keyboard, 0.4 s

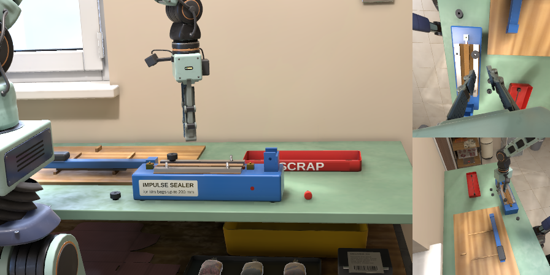R -56 358 1577, -1 100 0, -13 0 99, 33. Base. Camera 504, -1 23 97, 100 5 0

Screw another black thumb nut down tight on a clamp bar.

> d72 f51 w22 q29
